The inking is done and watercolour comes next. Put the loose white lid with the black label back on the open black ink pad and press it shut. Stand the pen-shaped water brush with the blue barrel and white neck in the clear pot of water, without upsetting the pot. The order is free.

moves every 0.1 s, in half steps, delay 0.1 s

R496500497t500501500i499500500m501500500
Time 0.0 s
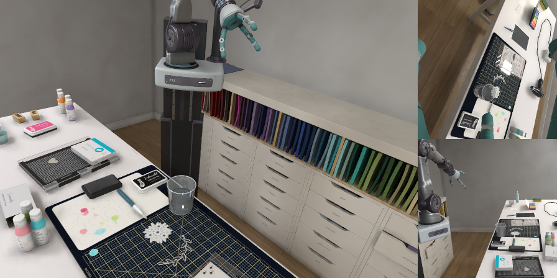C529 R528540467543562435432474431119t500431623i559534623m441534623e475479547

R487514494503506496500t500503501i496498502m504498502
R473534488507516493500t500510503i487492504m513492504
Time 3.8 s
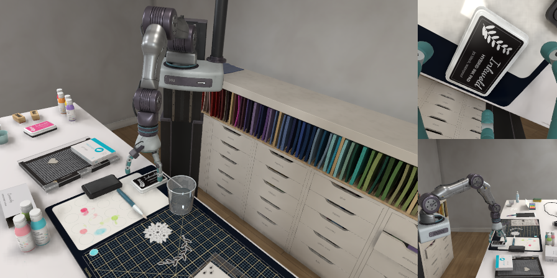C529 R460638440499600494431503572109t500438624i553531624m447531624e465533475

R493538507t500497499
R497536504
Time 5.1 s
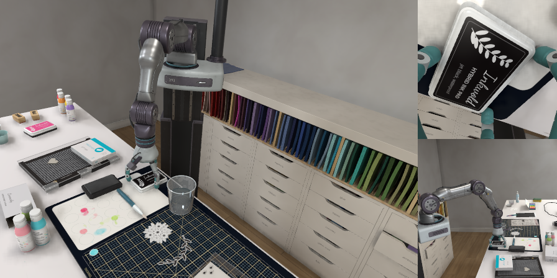C529 R459645441500600499431500573094t500446623i546527622m453527622e464541473

Rm512493501
Rt500506500i493496501m504497501
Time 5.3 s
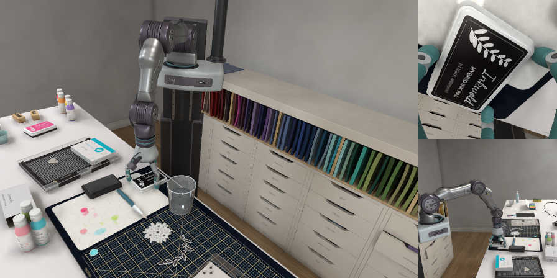C529 R459645441500600500431500573094t500442623i546527622m457525622e464541473

Rt500512501i487493501m509495501
Rt500516501i481489500m515492500
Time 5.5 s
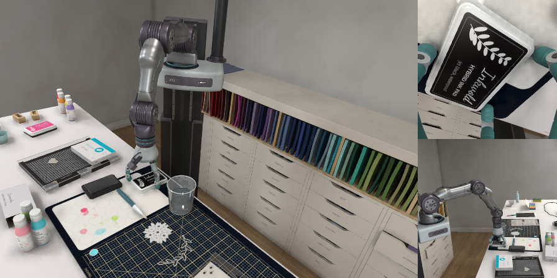C529 R459645441500600500431500572093t500442623i546527623m458524623e464542473

Rt500513500m516491499
R498498500t500514500i482490499
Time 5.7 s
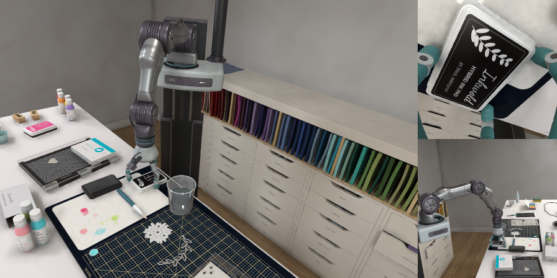C529 R459645441500600500431500573089t500445624i545526623m459524623e464541473

R496476499i486492500
R487458492i491495500
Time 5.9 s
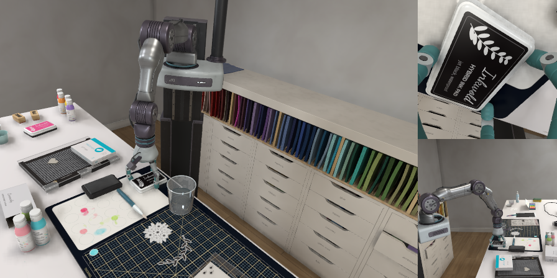C529 R459645441500600500431500573084t500443623i539522623m462522623e464541473

R468452483i496497500m510493499
R445462472i496497500m509492499
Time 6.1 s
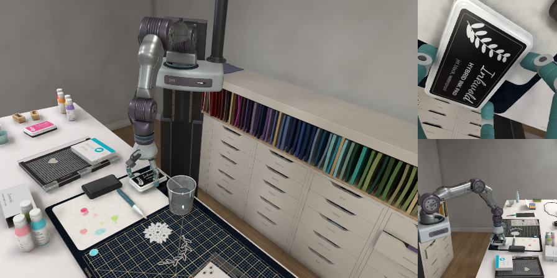C529 R458641440500600500431500573081t500442623i536521623m463521623e464538474

R426476464i496496500m509492499
R417488456i496496500m509491499
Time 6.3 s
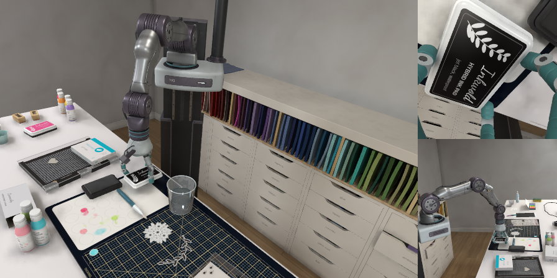C529 R453637438500600500431500573082t500442623i537521623m463522623e461537474

R415494454500498500500i496495500m508490499
R425494459i496495500m508490499
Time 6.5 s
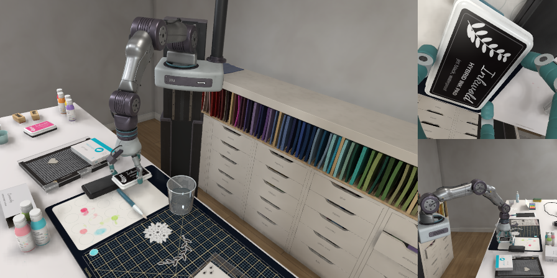C529 R445636433500600500431500573082t500443623i537521623m463522623e457541475

R440494467i496494499m507489499
R461496478i496494499m507488499
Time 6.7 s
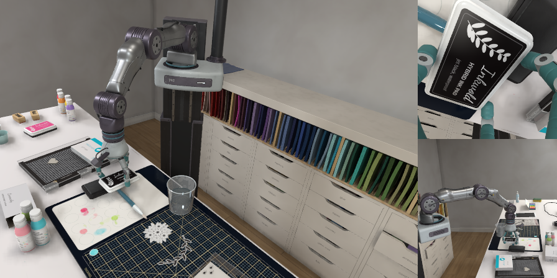C529 R437636429500600501431500572082t500443623i537521623m463522623e453549475

Rt499517501i497494499m507488499
Rt499517501i497494500m507487499
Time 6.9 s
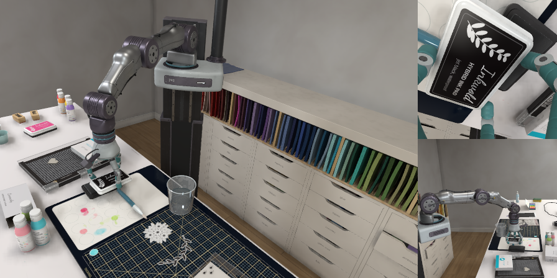C529 R433635426500600501431500572082t500442623i537521623m463522623e451555476

R500498502t499517501i498494500m507487499
Rt499517501i498494500m507487499
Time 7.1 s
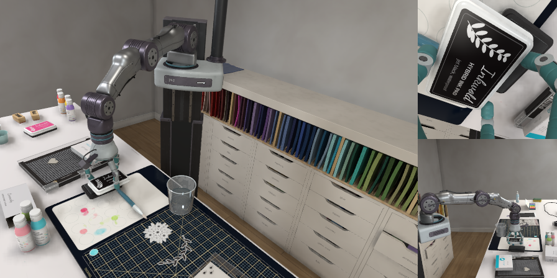C529 R432635426500600500431500572082t500443623i537521623m463522623e451556476

R495500503t499517501i498494500m507488499
R480502515500502500500t499517501i498493500m507488499
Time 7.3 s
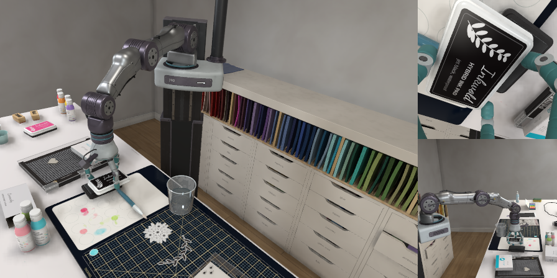C529 R432635426500600500431500572082t500443623i537521623m463522623e451556476

R464506529500506500500t499517501i499493500m507488499
R459510533500508500500t499517501i499493500m507488499
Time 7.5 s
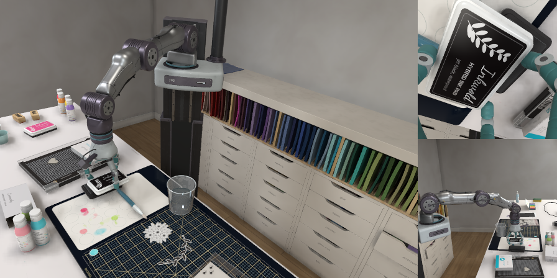C529 R431635427500600500431500572082t500443623i537521623m463522623e450555476

R466516528t499517501i499493500m507488499
R481524518500504500500t499517501i499493499m507488499
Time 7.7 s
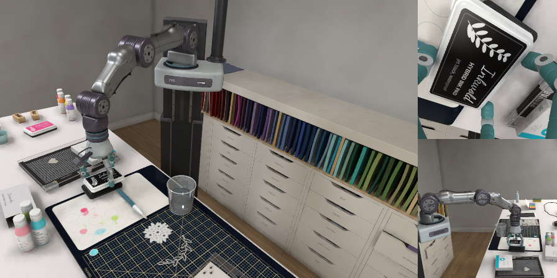C529 R427636430500600500433500574082t500443623i537521623m463522623e447553477

R493528507t499517501i499492499m507488499
R500526502t499517501i499492499m507488499
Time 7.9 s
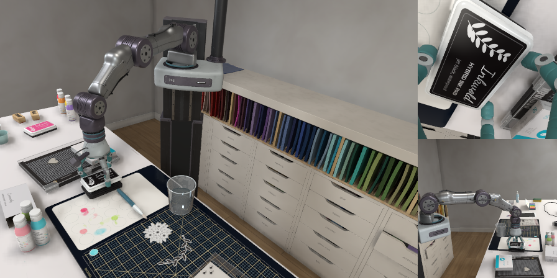C529 R424639432500600500434500575082t500443623i537521623m463522623e445555478

R502522502t499517501i499492500m507488499
R500512502t499517501i499492500m507489499
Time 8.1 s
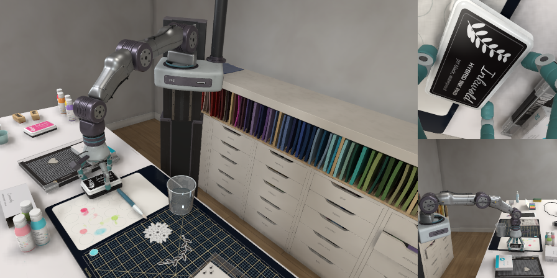C529 R424642432500600500434500575082t500443623i537521623m463522623e446559478

R500504502t499517501i499492500m507489499
Rt499517501i499492500m507488499
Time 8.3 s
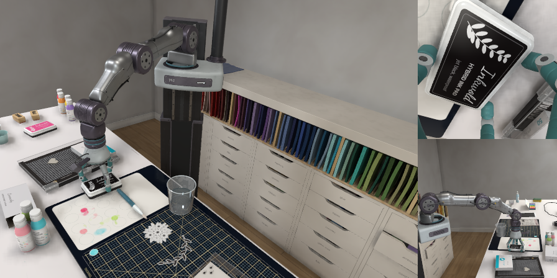C529 R424643432500600500434500575082t500443623i537521623m463522623e446559478

Rt499517501i499492500m507489499
Rt499517501i499492500m507489499
Rt499509501i499496500m504495500
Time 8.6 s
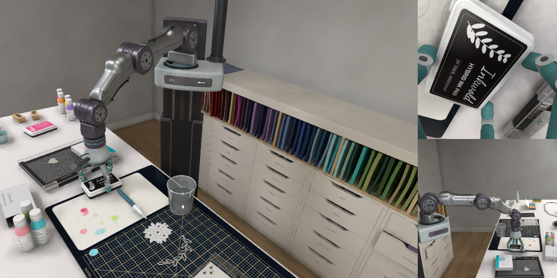C529 R424643432500600500434500575082t500443623i537521623m463522623e446559478

Rt500499500i500500501m501500500
R500500502t500498500i502501500m498501500
R500498502t500496500i504502500m496502500
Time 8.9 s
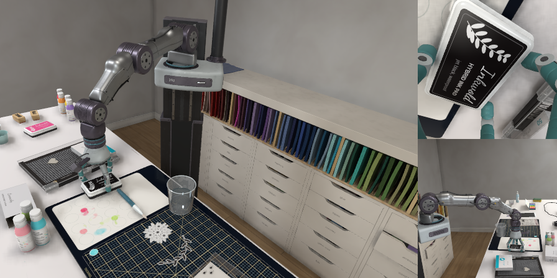C529 R424643432500600500434500575083t500441622i537521623m462522623e446559478

Rt500493500i513507500m488507500
R500496502t500491500i516509500m484509500
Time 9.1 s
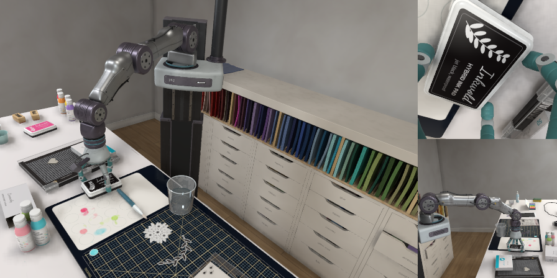C529 R424643432500600500434500575087t500439622i538522623m461523623e445559478

R500484500t500499501i512507500m489507500
R502468498498500500500t500505501
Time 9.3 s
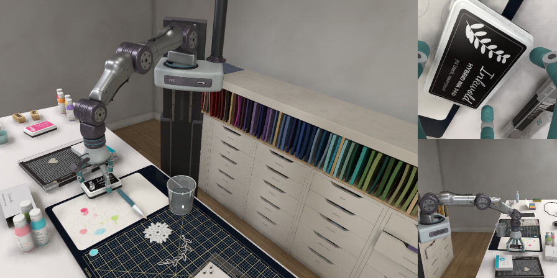C529 R424643432500600500434500575104t500433622i547527624m452527623e445559478

R505464491496500501500i501501500
R511476481494500503500t500504500
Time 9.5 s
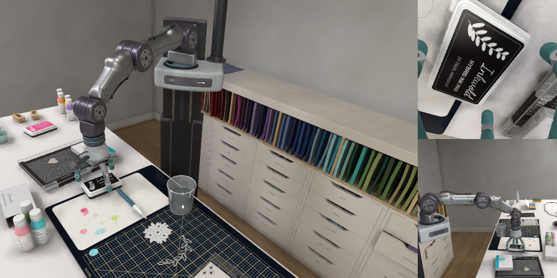C529 R425640432500600500434500575111t500435623i553530623m447530623e446556478

R511488479494500503500
R508496489
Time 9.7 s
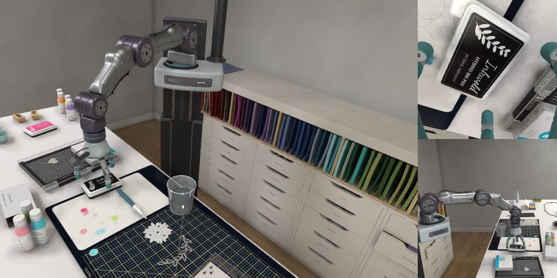C529 R425637430499600498434501575109t500438623i553531623m447530623e446554477

hold
R500500502
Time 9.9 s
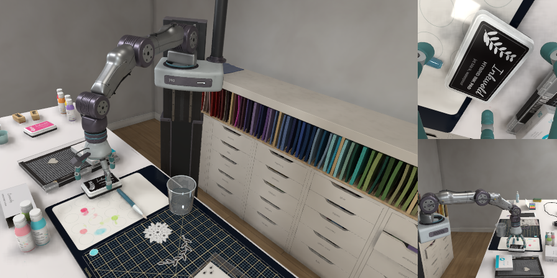C529 R426637428498600496434502575108t500439623i553531623m447530623e447554477

hold
hold
hold
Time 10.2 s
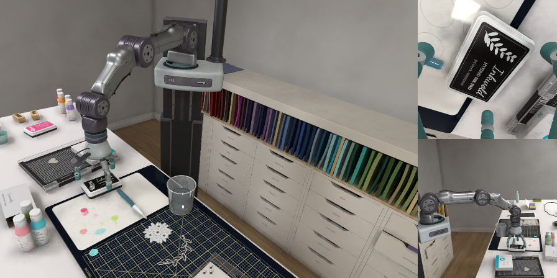C529 R426637428498600496434502575108t500439623i553531623m447530623e447554477

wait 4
Rt500513501i488493501m512493501
Rt500530502i477487502m523487502
Rt500534501i477487501m523487501
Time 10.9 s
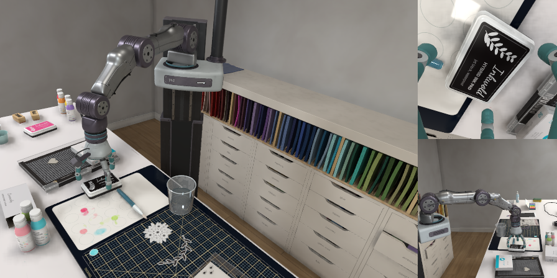C529 R426637428498600496434502575096t500446624i548527624m452528624e447554477

Rt500527498i479488499m521488499
Ri484491498m516491498
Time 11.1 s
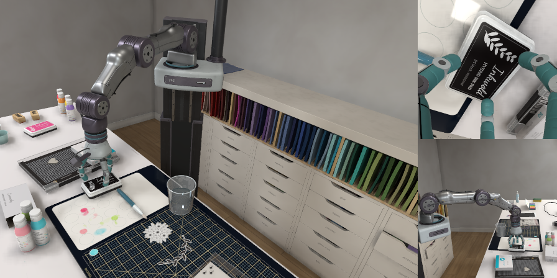C529 R426637428498600496434502575058t500469625i533519625m467519625e447554477

hold
hold
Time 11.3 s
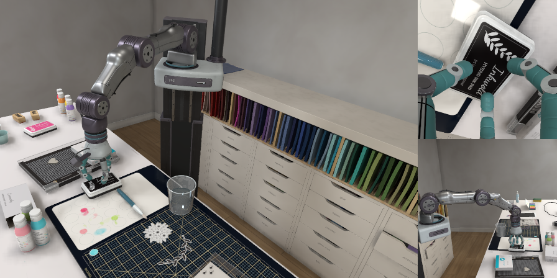C529 R426637428498600496434502575038t500477623i523514624m477514624e447554477

hold
hold
R502508502
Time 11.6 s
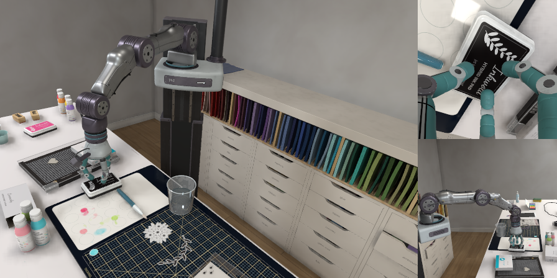C529 R426637428498600496434502575032t500478623i520512623m480512623e447554477

R502518502
R502520502
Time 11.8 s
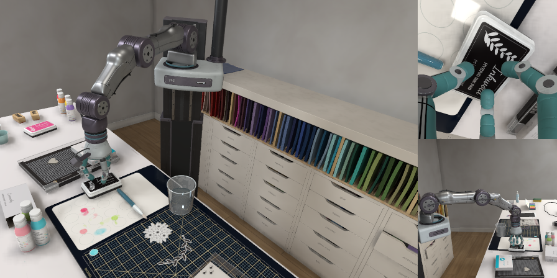C529 R427638428498600496434502575032t500478623i520511623m480511623e447554477

R500518502
R500518502
